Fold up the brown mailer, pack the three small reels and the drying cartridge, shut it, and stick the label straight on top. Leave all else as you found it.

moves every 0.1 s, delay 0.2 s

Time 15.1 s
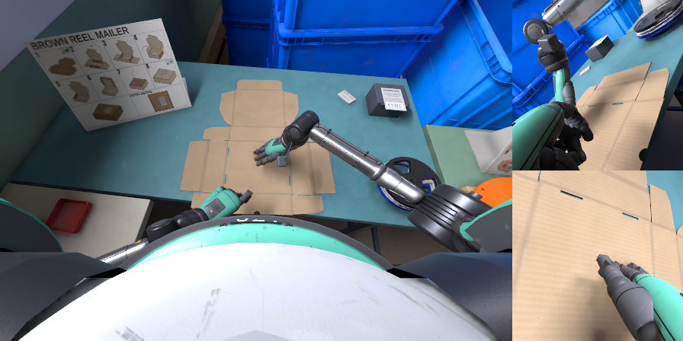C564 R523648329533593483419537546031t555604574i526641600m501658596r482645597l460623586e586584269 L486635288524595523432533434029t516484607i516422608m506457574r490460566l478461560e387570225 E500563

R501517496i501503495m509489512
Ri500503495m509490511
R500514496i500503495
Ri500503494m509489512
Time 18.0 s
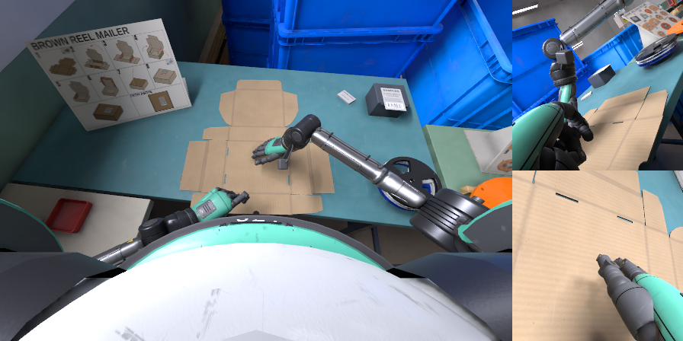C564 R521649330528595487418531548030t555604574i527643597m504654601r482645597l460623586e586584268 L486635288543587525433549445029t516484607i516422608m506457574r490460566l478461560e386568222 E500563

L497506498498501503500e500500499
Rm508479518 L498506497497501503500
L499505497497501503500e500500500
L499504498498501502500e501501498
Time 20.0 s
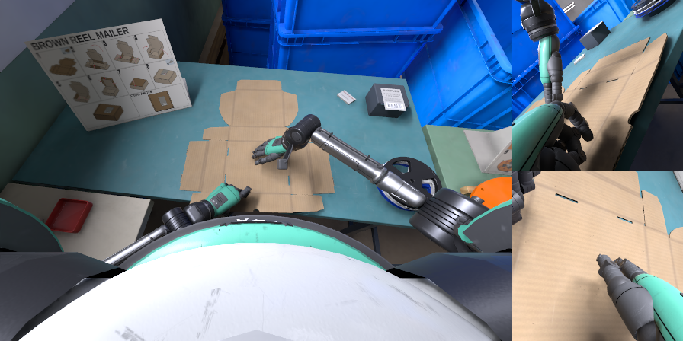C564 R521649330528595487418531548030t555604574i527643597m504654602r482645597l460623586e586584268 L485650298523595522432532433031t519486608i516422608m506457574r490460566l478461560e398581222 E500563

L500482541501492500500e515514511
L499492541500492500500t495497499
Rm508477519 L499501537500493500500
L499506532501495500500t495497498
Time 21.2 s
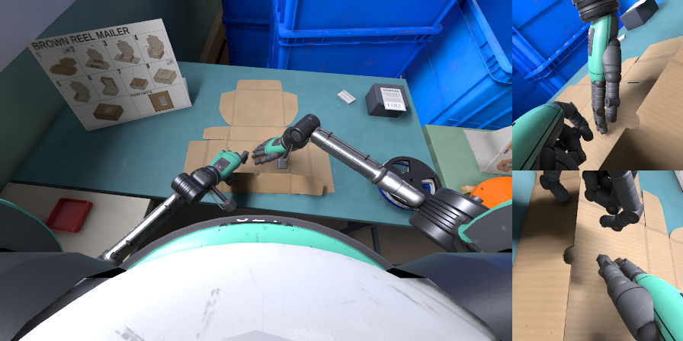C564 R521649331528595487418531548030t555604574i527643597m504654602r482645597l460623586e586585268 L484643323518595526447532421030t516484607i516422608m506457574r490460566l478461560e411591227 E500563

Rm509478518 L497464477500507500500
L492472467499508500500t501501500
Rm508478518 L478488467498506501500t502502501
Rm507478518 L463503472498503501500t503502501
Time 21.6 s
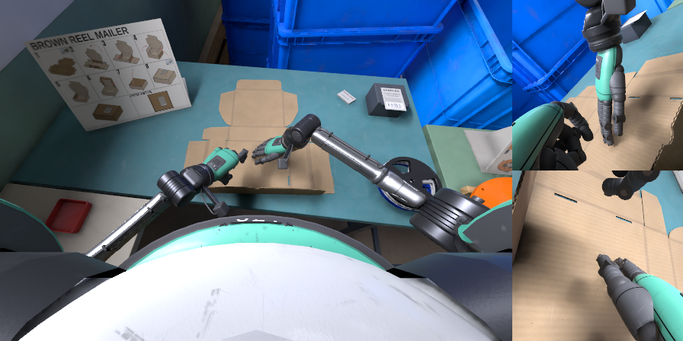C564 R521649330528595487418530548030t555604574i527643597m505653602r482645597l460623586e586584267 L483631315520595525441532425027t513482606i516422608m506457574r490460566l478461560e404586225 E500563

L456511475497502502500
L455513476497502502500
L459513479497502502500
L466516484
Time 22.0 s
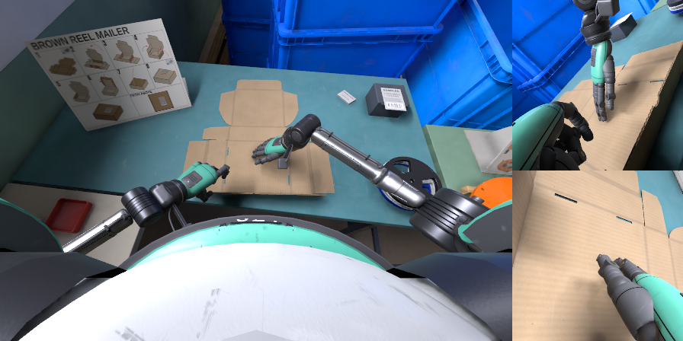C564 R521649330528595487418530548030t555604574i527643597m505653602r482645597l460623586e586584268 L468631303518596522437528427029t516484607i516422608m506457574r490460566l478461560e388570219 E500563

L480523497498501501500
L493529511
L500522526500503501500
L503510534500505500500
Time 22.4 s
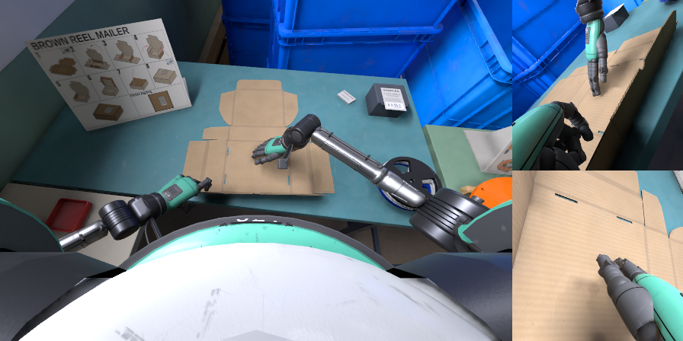C564 R521649330528595487418530548030t555604574i527643597m505653602r482645597l460623586e586584268 L457640298518597519435526428029t516484607i516422608m506457574r490460566l478461560e381558219 E500563

L505500536499508500500e494498549
L506495535499510500500e496494549
L511493535500512500500e500495546
Rm507478519 L521494534500514500500e509506541
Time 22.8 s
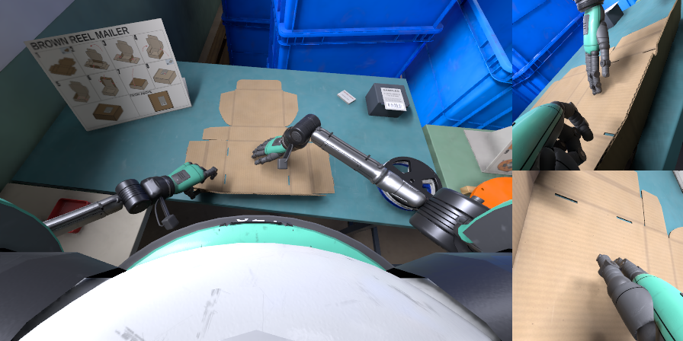C564 R521649330528595487418530548030t555604574i527643597m505653602r482645597l460623586e586584267 L459643312519597517429525434029t516484607i516422608m506457574r490460566l478461560e380562235 E500563

L533494529500516500500
L542495520500517500500t499500500
L546498509500516500500
L546502498500516499500
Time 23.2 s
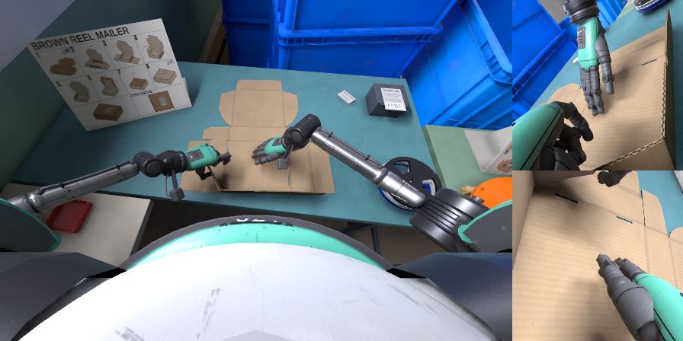C564 R521649330528595487418530548030t555604574i527643597m505653602r482645597l460623586e586584268 L470641324522597513417525451030t516484607i516422608m506457574r490460566l478461560e383564253 E500563

L538503493500513499500
L521501494500507499500t501499499
L505500499500502500500
hold
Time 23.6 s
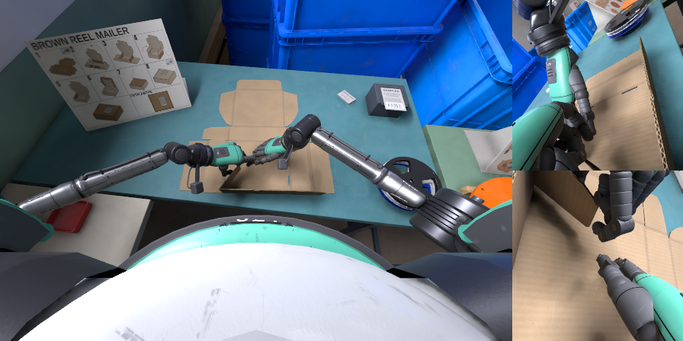C564 R521649330528595487418530548030t555604574i527643597m505654602r482645597l460623586e586584267 L487641323524597508408526469030t515484607i516422608m506457574r490460566l478461560e393573262 E500563

hold
Rm507478518
hold
L500501501
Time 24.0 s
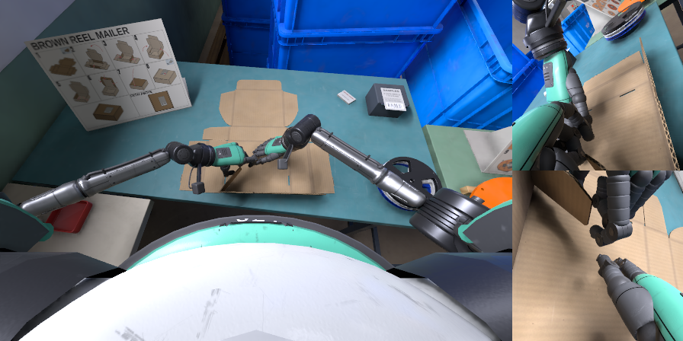C564 R521649330528595487418530548030t555604574i527643597m504654602r482645597l460623586e586584268 L488641322524597508408525470030t516484607i516422608m506457574r490460566l478461560e394573262 E500563

Rm507478518 Lt501500500
L500501501
hold
hold
L491479500500498500500
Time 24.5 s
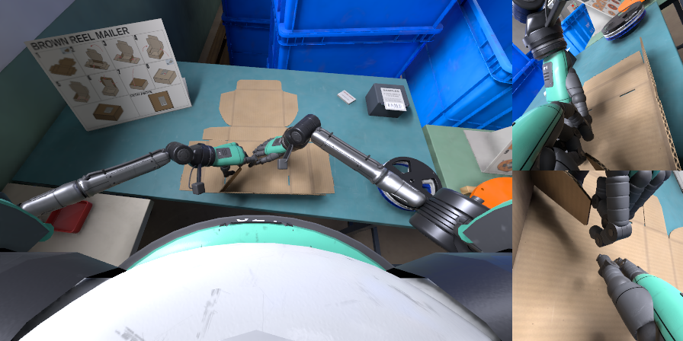C564 R521649330528595487418530548030t555604574i527643597m504653602r482645597l460623586e586584268 L488641322524597508408525469030t516484607i516422608m506457574r490460566l478461560e394573262 E500563

L482460500500497500500
L474464509
L470480521499501501500
Rm507478519 L466494533498503503500t499500500
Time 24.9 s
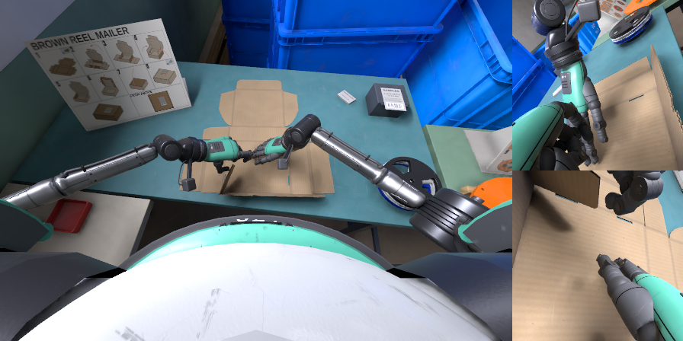C564 R521649330528595487418530548030t555604574i527643597m504653602r482645597l460623586e586584268 L483631322524597509409526467030t516484607i516422608m506457574r490460566l478461560e389568261 E500563

L463503540498504504500
L462506542498505504500
L463507542499504504500
L468514542499500503500
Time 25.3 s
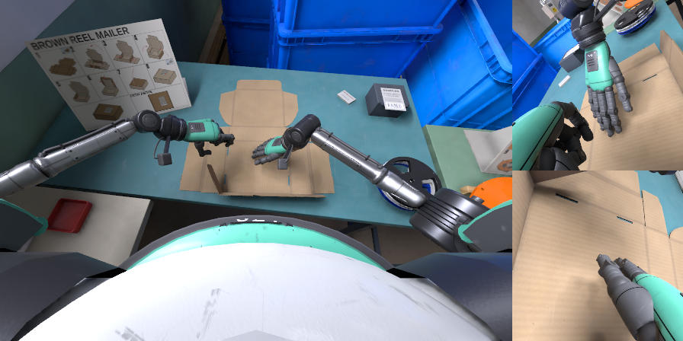C564 R521649330528595487418530548030t555604574i527643597m504654602r482645597l460623586e586584267 L468629336520598506407521471030t516484607i516422608m506457574r490460566l478461560e387564263 E500563

L473522542499495501500
L478527543500491500500
L481531543501488500500e526510521
Rm508478519 L482532543501487501500
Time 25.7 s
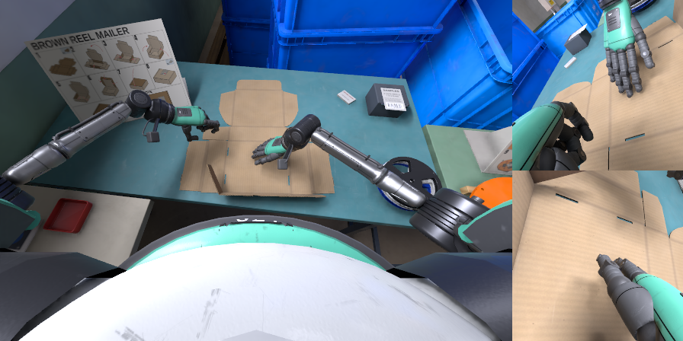C564 R521649330528595487418530548030t555604574i527643597m504654602r482645597l460623586e586584268 L455635353518598505407519469030t516484607i516422608m506457574r490460566l478461560e394568271 E500563

L483532539501489501500
L492532524501493501500
L500529509
L502518502
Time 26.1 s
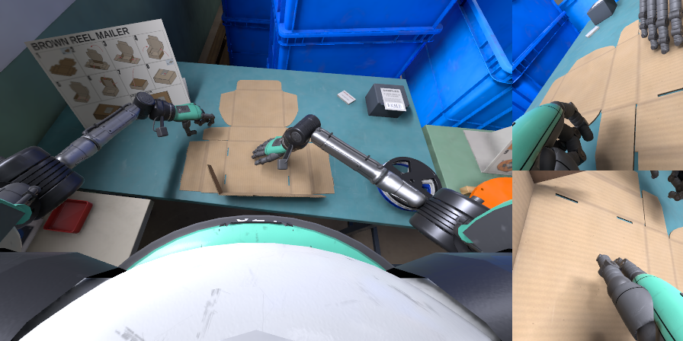C564 R521649330528595487418530548030t555604574i527643597m504654602r482645597l460623586e586584268 L448648370518598508413520454030t516484607i516422608m506457574r490460566l478461560e408572281 E500563

L500508501
hold
Rm508478519 Lt501501500
L500505500
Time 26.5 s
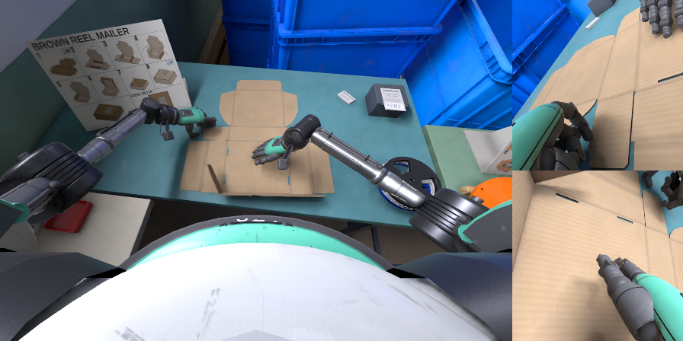C564 R521649331528595487418531548030t555604574i527643597m504654602r482645597l460623586e586585268 L448653371517598509414519453029t515483607i516422608m506457574r490460566l478461560e415574285 E500563

Rm508478518 L503505500
L506504500
Rm508477518 L508503499t501501501
L508502499
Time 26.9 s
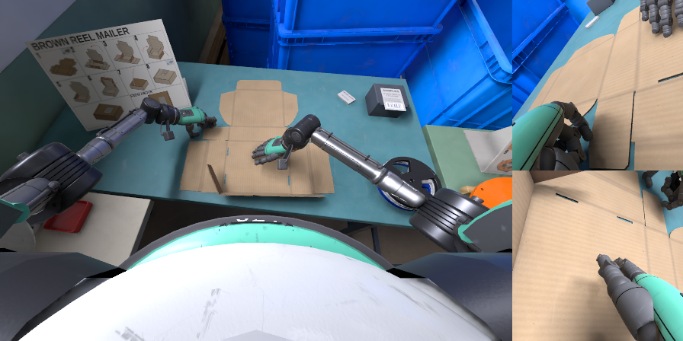C564 R521649330528595487418530548030t555604574i527643597m504654602r482645597l460623586e586585268 L449653371516598509414519453029t515483607i516422608m506457574r490460566l478461560e414574285 E500563

L508502500
Rm508477519 L508502500
Lt501501500
L504503500
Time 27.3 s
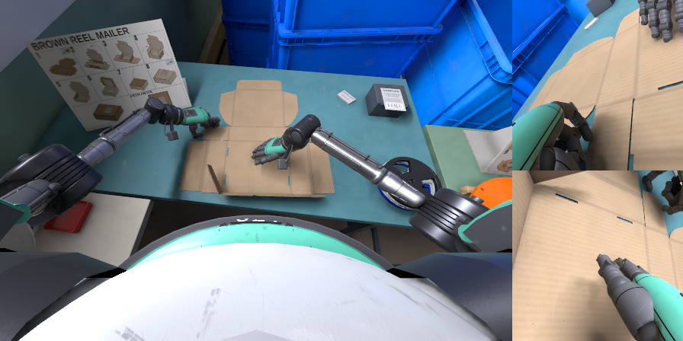C564 R521649330528595487418530548030t555604574i527643597m504653601r482645597l460623586e586585268 L452653370516598509414519453030t516484607i516422608m506457574r490460566l478461560e414574284 E500563

Rm508476520 Lt502500500
hold
Lt503499500
Rm508477519 L504501501
L505500501t504498499
L505498500
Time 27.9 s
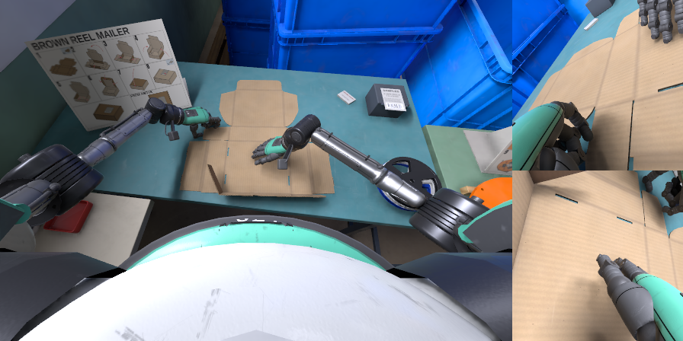C564 R521649330528595487418530548030t555604574i527643597m504653602r482645597l460623586e586585268 L452653370516598509414519453031t515485607i516422608m506457574r490460566l478461560e415574284 E500563

Rm509477519 L506497500
L506495500
L506494500t504497498
Rm508478519 L507491500500500498500
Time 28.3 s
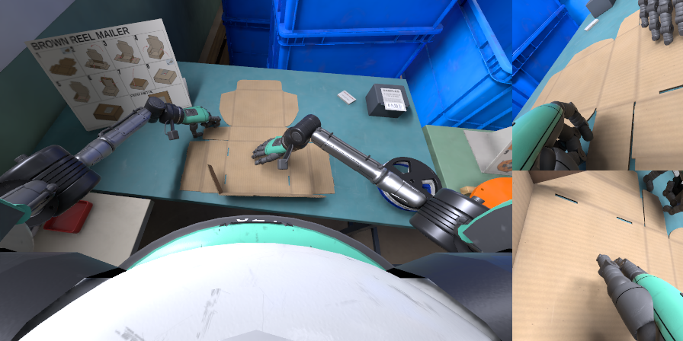C564 R521649330528595487418530548030t555604574i527643597m504653602r482645597l460623586e587584267 L452652370516598509414519453031t515485608i516422608m506457574r490460566l478461560e414574283 E500563

L508488500
L510483500501499497500t505497498
Rm508479518 L513479500502499495500
L517474500503500491500
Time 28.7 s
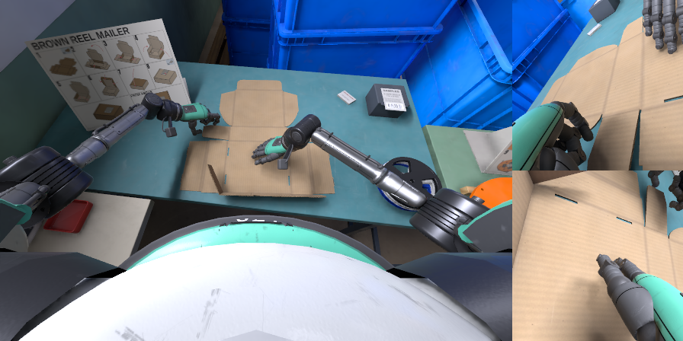C564 R521649330528595487418530548030t555604574i527643597m504653603r482645597l460623586e587584268 L453647370518598510414520454030t515485607i516422608m506457574r490460566l478461560e411573282 E500563

Rm509479517 L522471499505500489500
Rm509480517 L531473499506497488500
L538477499506495488500e495507488
L546488499504494491500t501501500
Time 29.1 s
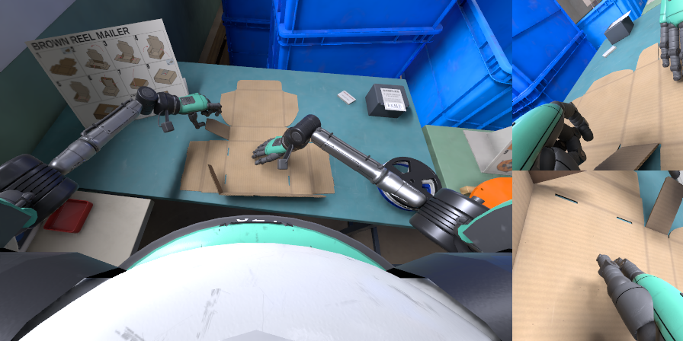C564 R521649330528595487418530548030t555604574i527643597m504653602r482645597l460623586e587585268 L459634371529594517417533455027t518482606i516422608m506457574r490460566l478461560e406573278 E500563

L550500500502493496500t500503501
Rm509480517 L552513499500492499500t499505501
L550518501500493500500t498504501
Rm508480517 L543523501499494502500t498503500
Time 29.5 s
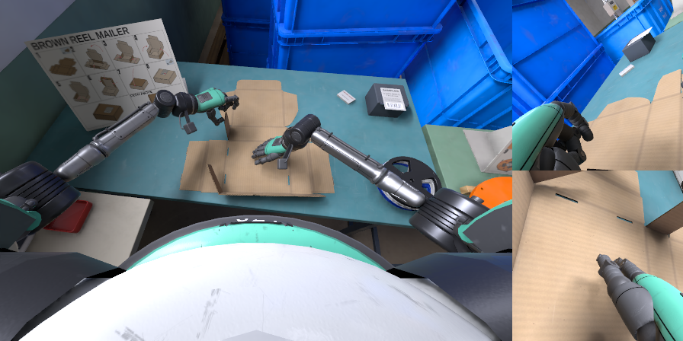C564 R521649330528595487418531548030t555604574i527643597m504654602r482645597l460623586e586585268 L477629371535590524425543449027t519482606i516422608m506457574r490460566l478461560e406575276 E500563

L535529501497496504500t498502500e525503515
Rm507479517 L526531500496498504500t498502500e525502513
L517528501497499504500
L508518501t499501500
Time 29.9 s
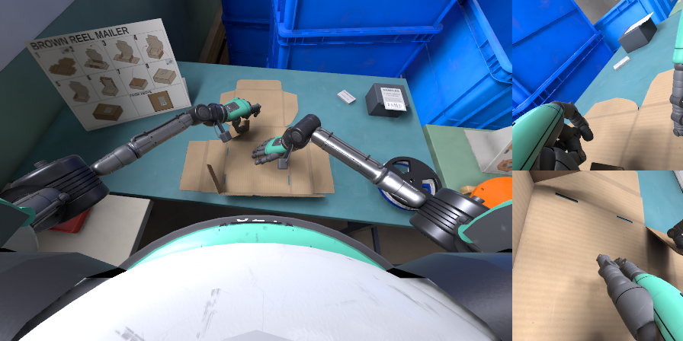C564 R521649330528595487418530548030t555604574i527643597m505654601r482645597l460623586e586584268 L495640370530593523427538443030t517485607i516422608m506457574r490460566l478461560e416577281 E500563

Rm507478518
Lt500500499
Rm507477519 Lt500499499
L499499501499501501500
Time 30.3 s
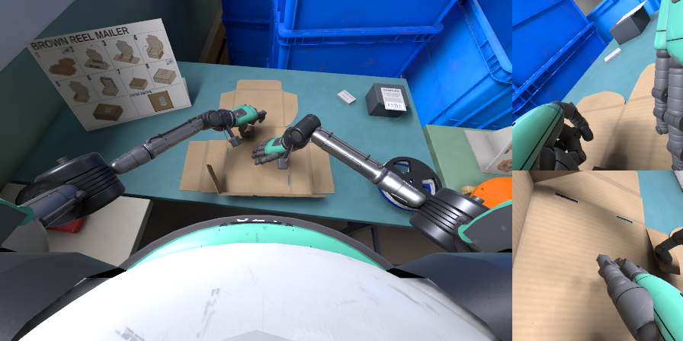C564 R521649330528595487418531548030t555604574i527643597m505654601r482645597l460623586e586584267 L498646370527594521427535442031t515485607i516422608m506457574r490460566l478461560e422579283 E500563

Rm507477519 L496492501499507500500
L492483500500514499500
L490479498501518499500
Rm507476520 L490477498501519499500
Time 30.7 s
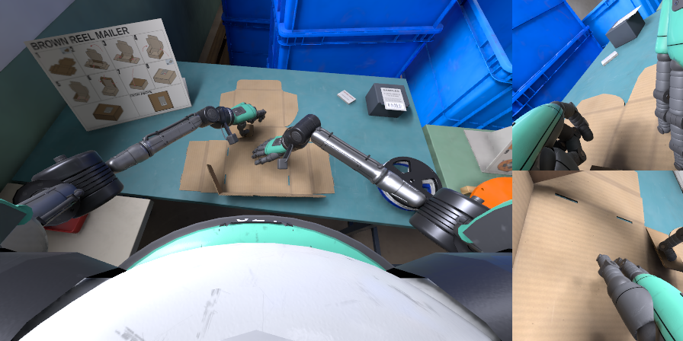C564 R521649330528595487418530548030t555604574i527643597m505653601r482645597l460623586e586584267 L497643370528594519423534447029t515484607i516422608m506457574r490460566l478461560e422578284 E500563

L490476499500519499500
Rm507476520 L487474499498517501500
L480470497497514506500
Rm507477520 L471469494497511510500
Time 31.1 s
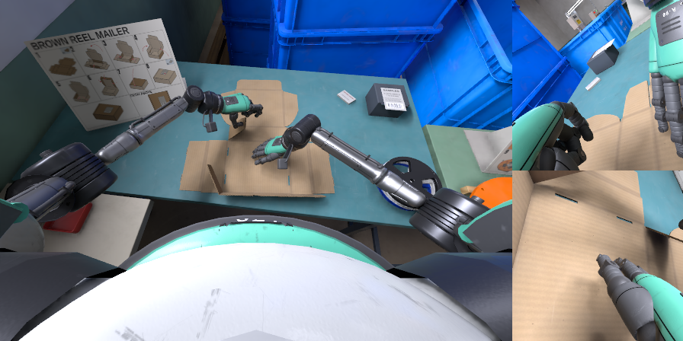C564 R521649330528595487418530548030t555604574i527643597m505653602r482645597l460623586e586584268 L493633368534593512412536470029t515484607i516422608m506457574r490460566l478461560e420575286 E500563

L462476487497509510500e469479499
Rm506477520 L456486480497507508500e466483490
L453491477497507507500e466486485
Rm506478519 L454493477498507506500
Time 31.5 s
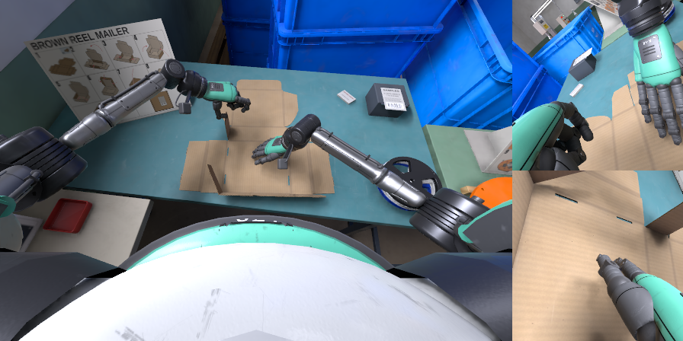C564 R521649330528595487418530548030t555604574i527643597m505653602r482645597l460623586e586584267 L481622364524597506405525482029t515484607i516422608m506457574r490460566l478461560e410567288 E500563

Rm507478518 L456501479498506505500
L458511480498505503500
Rm507479518 L462524481498505501500
Rm507478518 L465534482499505499500
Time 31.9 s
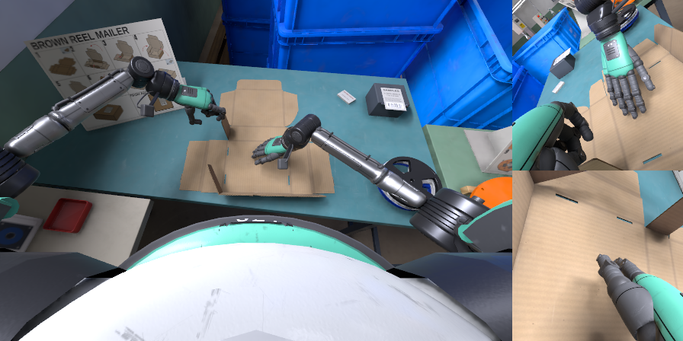C564 R521649330528595487418530548030t555604574i527643597m504653602r482645597l460623586e586584268 L460620353515599502401515492029t515484607i516422608m506457574r490460566l478461560e397562280 E500563

L466539484499505498500
L466539484499504498500
L468539485500504498500
L472538486500504498500e505508497
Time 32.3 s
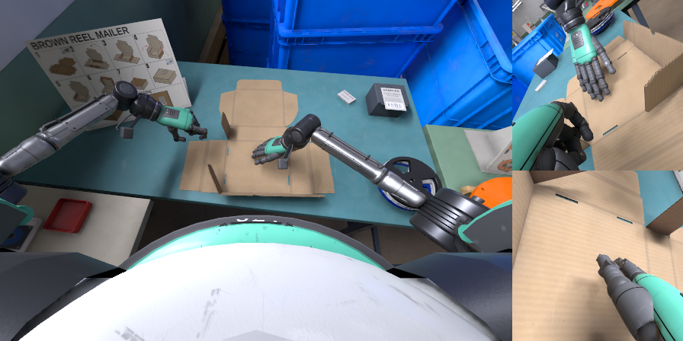C564 R521649330528595487418530548030t555604574i527643597m504653602r482645597l460623586e586584268 L445634345517599500401517499029t515484607i516422608m506457574r490460566l478461560e393564273 E500563

L485535491
L497528498
L503517501
hold
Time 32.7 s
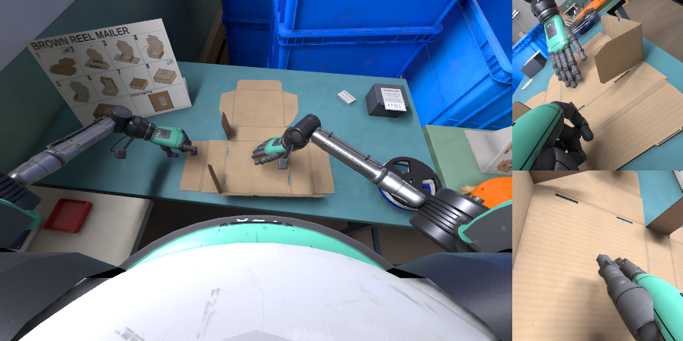C564 R521649330528595487418530548030t555604574i527643597m504653602r482645597l460623586e586584268 L436648340519598499402519503029t515484607i516422608m506457574r490460566l478461560e396569272 E500563

hold
hold
L499501501
Rm508479518
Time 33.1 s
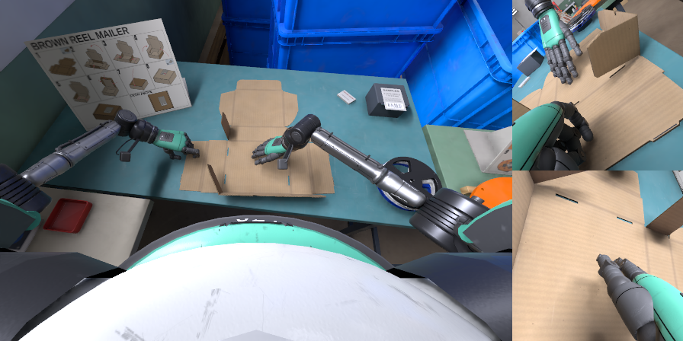C564 R521649330528595487418530548030t555604574i527643597m504653602r482645597l460623586e586584268 L436652340519598499402519503029t515484607i516422608m506457574r490460566l478461560e398570273 E500563

L500502502
L500502502
L501502501
L503502501
Rm508478518 L506502501
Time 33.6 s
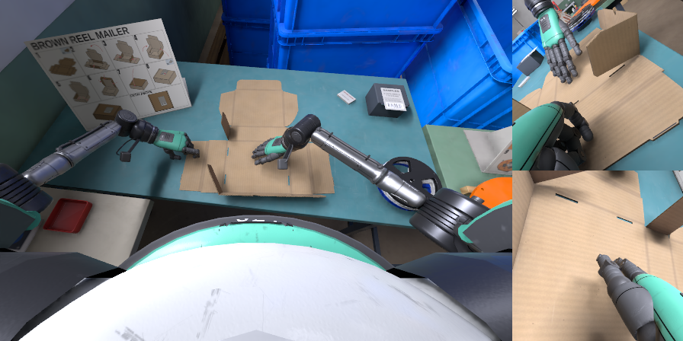C564 R521649330528595487418530548030t555604574i527643597m504654602r482645597l460623586e586584268 L436653340519598499402519503029t515484607i516422608m506457574r490460566l478461560e398571273 E500563

L507502501
L506502501
L506502501
L506502501t501500500
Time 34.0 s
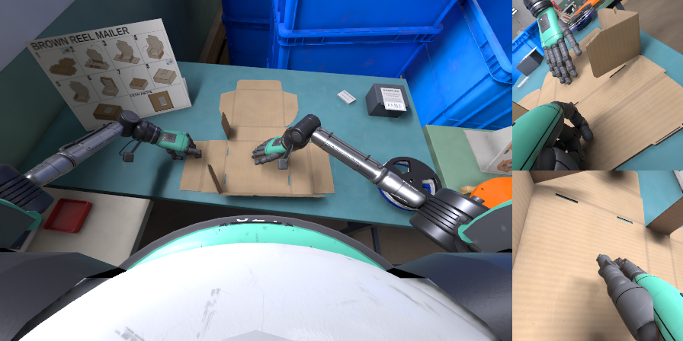C564 R521649330528595487418530548030t555604574i527643597m504653602r482645597l460623586e586584268 L438653340519598499402519503029t515484607i516422608m506457574r490460566l478461560e399571273 E500563

L506502500
L505502500
hold
hold
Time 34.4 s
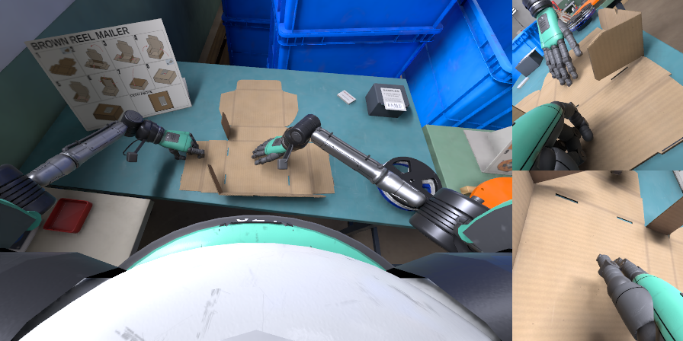C564 R521649330528595487418530548030t555604574i527643597m504653602r482645597l460623586e586585268 L441653340518598500402518503030t516484607i516422608m506457574r490460566l478461560e399571273 E500563

L504501500
L505500500
Rm508479518 L506498500
L506496500
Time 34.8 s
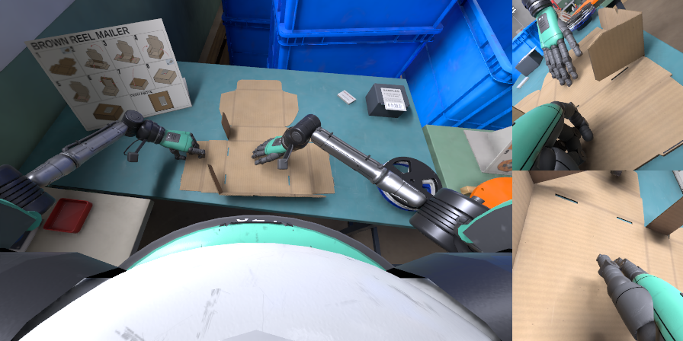C564 R521649330528595487418530548030t555604574i527643597m504653602r482645597l460623586e586584267 L441653340518598500402518503031t516485607i516422608m506457574r490460566l478461560e399571273 E500563

L507494500t501496499
L507492500t501496498
L508490500499500497500t501495498
L509489501499500495500t500494497
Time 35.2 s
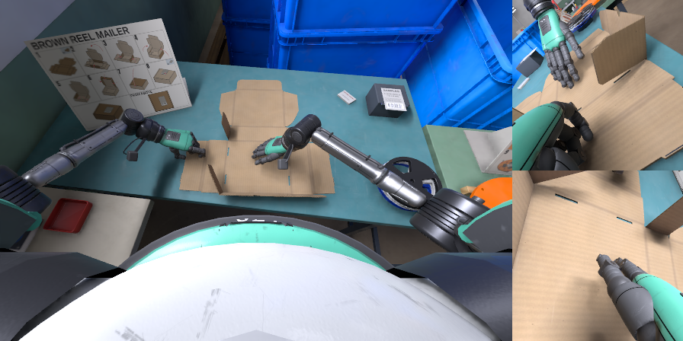C564 R521649330528595487418530548030t555604574i527643597m504653602r482645597l460623586e587584267 L442651340518598500402518503033t516487609i516422608m506457574r490460566l478461560e398571272 E500563

Rm508480517 L511488500499501493500t500493497
L513487500500501491500t500492496
L515486500499500490500t499492496
L516486501499500489500
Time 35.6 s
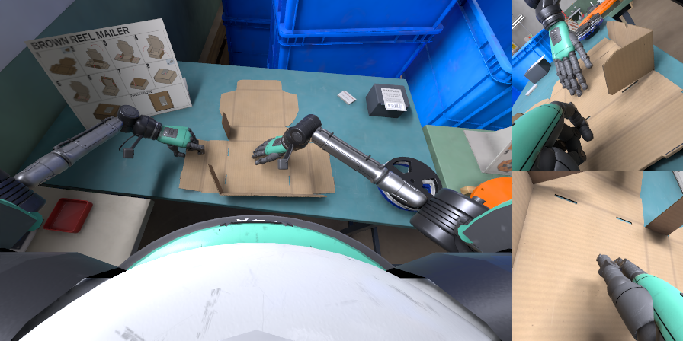C564 R522649330528595487418530548030t555604574i527643597m504653603r482645597l460623586e587584267 L443646340524597499403524503033t517487608i516422608m506457574r490460566l478461560e397570271 E500563

L507492502t499500500
Rm508481517 L501497502t500504502
L498500502500500499500
Lt500503501
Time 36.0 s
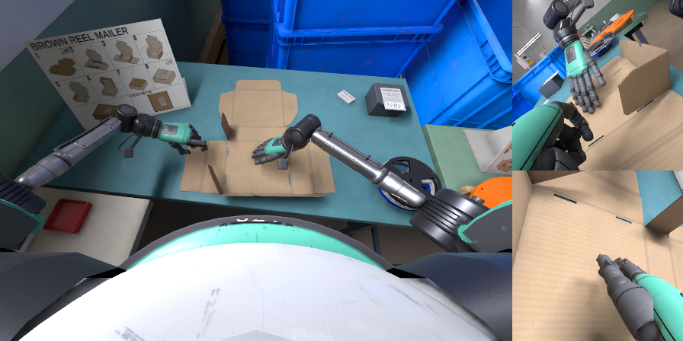C564 R521649330527595487418530548030t555604574i527643597m505653602r482645597l460623586e586584267 L447641339535594499406535503025t516479605i516422608m506457574r490460566l478461560e396571270 E500563

Rm508481516
Rm508482516 L498501501
Rm507482515 L488503501499500501500
Rm507481516 L478506502499500502500
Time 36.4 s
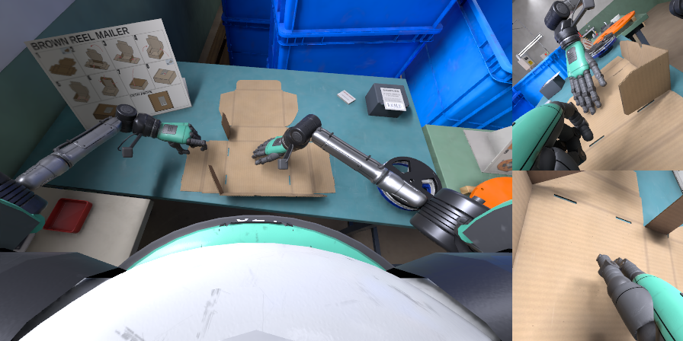C564 R521649330528595487418530548030t555604574i527643597m505653603r482645597l460623586e586584267 L447641340535594499407535503029t516484607i516422608m506457574r490460566l478461560e397571271 E500563

Rm507482516 L476515502500500507500
L481524502500500511500
L488526502500500511500
Rm507482516 L493523502500500508500
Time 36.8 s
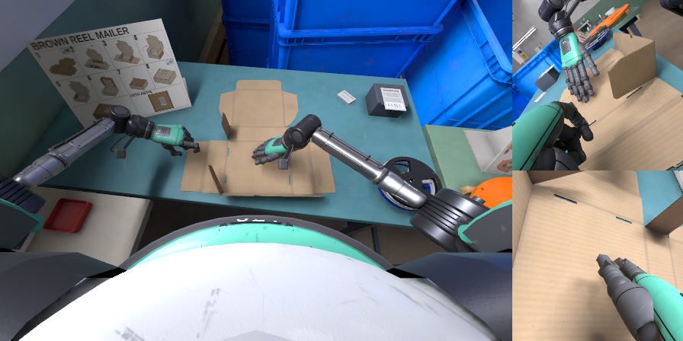C564 R521649330528595487418530548030t555604574i527643597m505653602r482645597l460623586e586584267 L440644340531595499405531502030t516484607i516422608m506457574r490460566l478461560e396570271 E500563

L496514502500500505500
hold
hold
Rm507481516 L499501501
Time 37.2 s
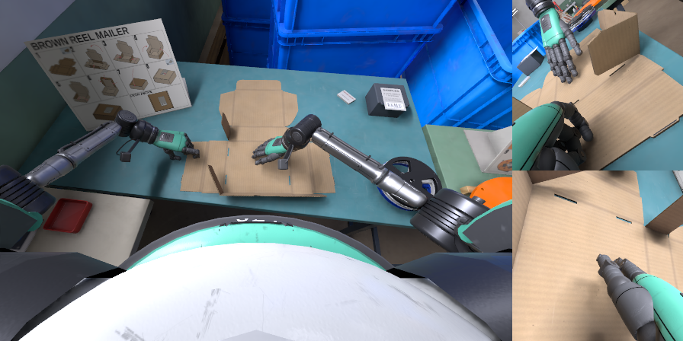C564 R521649330528595487418530548030t555604574i527643597m505653602r482645597l460623586e586584267 L436653340519598499402519502030t516484607i516422608m506457574r490460566l478461560e399572273 E500563

hold
hold
Rm507482515 L499502502
hold
L500502501
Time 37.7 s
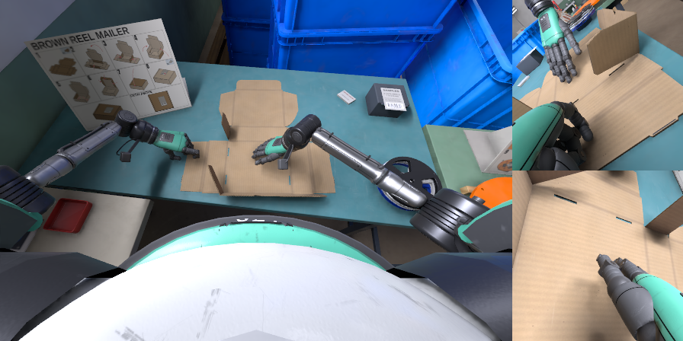C564 R521649330528595487418530548030t555604574i527643597m504653602r482645597l460623586e586584267 L436653340519598499402519502030t516484607i516422608m506457574r490460566l478461560e399572272 E500563

Rm507481517 L503502501
Rm507480517 L506502501
L507502501
L506502501
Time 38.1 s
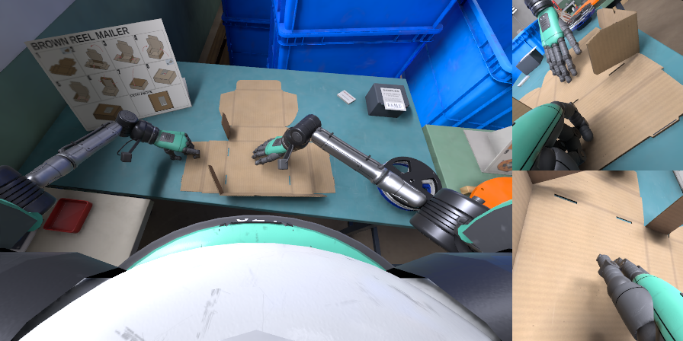C564 R521649330528595487418530548030t555604574i527643597m504653601r482645597l460623586e586584268 L437653340519598499402519502029t516484607i516422608m506457574r490460566l478461560e399572273 E500563

L507502501
Rm507481517 L507502501
L507502501
L506502501
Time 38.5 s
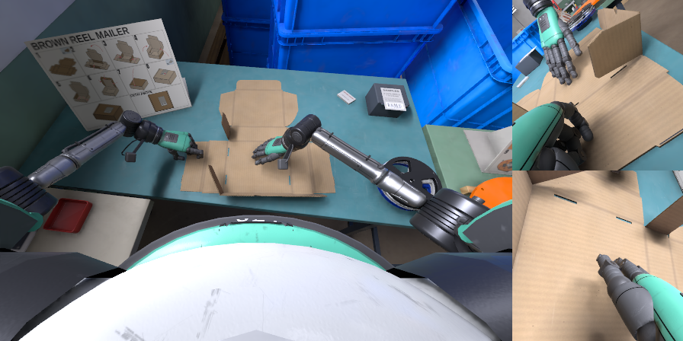C564 R521649330528595487418530548030t555604574i527643597m504653602r482645597l460623586e586584268 L440653340518598499402518502029t516484607i516422608m506457574r490460566l478461560e399572272 E500563

L504502501
hold
hold
L504501501
